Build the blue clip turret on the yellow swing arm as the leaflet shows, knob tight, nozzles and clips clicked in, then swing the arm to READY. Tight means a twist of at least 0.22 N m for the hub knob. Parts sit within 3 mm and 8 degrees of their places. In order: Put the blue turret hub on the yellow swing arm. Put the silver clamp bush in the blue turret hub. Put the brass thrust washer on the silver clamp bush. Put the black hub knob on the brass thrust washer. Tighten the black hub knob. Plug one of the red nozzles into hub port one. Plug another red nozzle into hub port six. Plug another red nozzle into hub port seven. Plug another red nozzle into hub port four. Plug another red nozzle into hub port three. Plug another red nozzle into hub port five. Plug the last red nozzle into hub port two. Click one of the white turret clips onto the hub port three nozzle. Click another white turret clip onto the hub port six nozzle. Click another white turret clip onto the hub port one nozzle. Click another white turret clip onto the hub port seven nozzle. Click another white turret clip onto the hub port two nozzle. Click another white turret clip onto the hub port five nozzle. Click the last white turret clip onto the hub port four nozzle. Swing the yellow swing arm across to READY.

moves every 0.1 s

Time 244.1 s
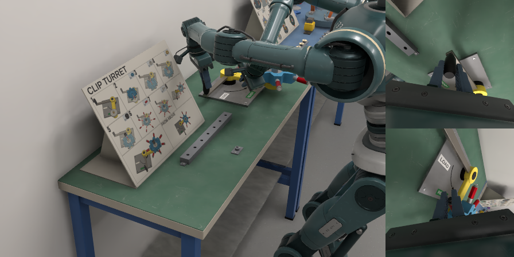C530 R546682637486567573459429558010e585602651 L514683635525596508469500595024e525620561

R500501501
R498501500
R497501499
hold
R498500498
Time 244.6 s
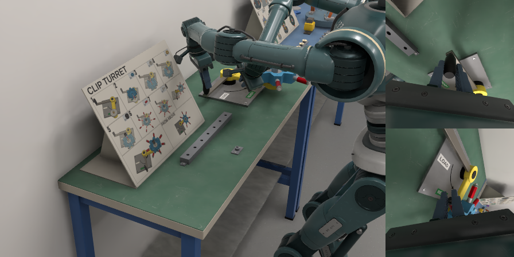C530 R545682637489567574459429558010e584603650 L514683635525596508469500595024e525620561

hold
hold
R497500498
hold
R499500499
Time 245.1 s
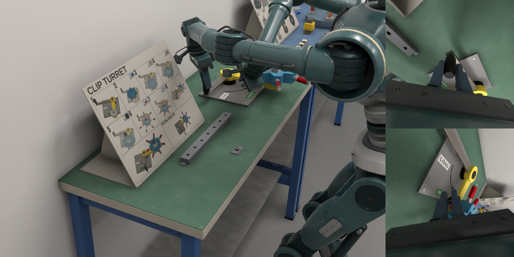C530 R545682637489567574459429558010e584603650 L514683635525596508469500595024e525620561

R501500501
R503500502
R505501504
R506501505
R507501506
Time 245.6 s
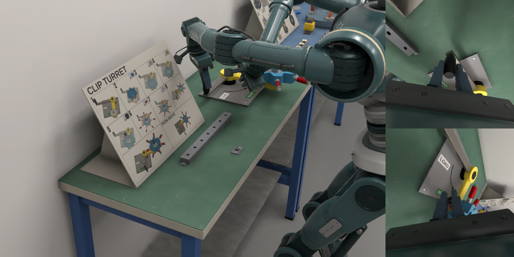C530 R546682637487567573459429558010e584602651 L514683635525596508469500595024e525620561

hold
hold
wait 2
R503501504
R500501501
R498501500
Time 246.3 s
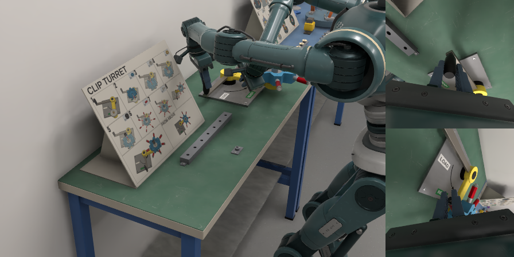C530 R546682637488567573459429558010e584603651 L514683635525596508469500595024e525620561

R497501499
hold
hold
hold
L498500501
L500500500500500501531
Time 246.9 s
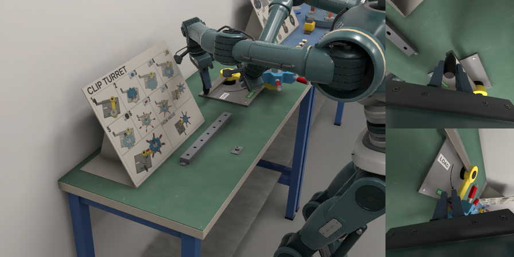C530 R545682637489567574459429558010e584603650 L513683635525596508469500595025e525620561

hold
hold
hold
hold
hold
L500499500
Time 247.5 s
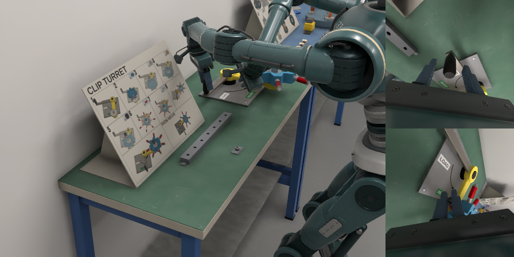C530 R545682637489567574459429558010e584603650 L514683635524597508469500595055e525620561

L499496500
L497491499
L494480498
L494471493
L499471476
